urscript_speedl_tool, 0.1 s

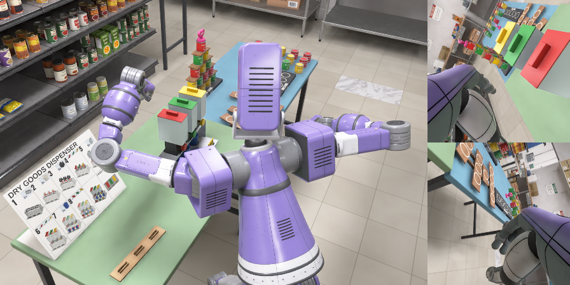R 514 1100 1440, 47 80 37, -47 -12 87, 28, tips 15 25 124, 24 68 125, 7 68 125, -10 40 66. L -266 882 1328, -36 91 21, -51 0 -86, 71, tips 15 12 123, 15 -104 124, 6 -44 74, -10 -40 66. Base. Camera 1248, 2 63 78, 100 -3 0

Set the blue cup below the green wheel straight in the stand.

speedl(in_tool([-0.001, 0.002, -0.002, 0.00, 0.00, 0.00]), a=5) # right
rq_move(180) # right
set_thumb([0.000, 0.000, 0.000]) # right
set_index([0.000, 0.000, 0.000]) # right
set_middle([0.000, 0.000, 0.000]) # right
set_ring([0.000, 0.000, 0.000]) # right
speedl(in_tool([0.000, 0.000, 0.000, 0.00, 0.00, 0.00]), a=5) # left
rq_move(67) # left
set_thumb([0.000, 0.000, 0.000]) # left
set_index([0.000, 0.000, 0.000]) # left
set_middle([0.000, 0.000, 0.000]) # left
set_ring([0.000, 0.000, 0.000]) # left
set_base([0.009, -0.009, -0.05])
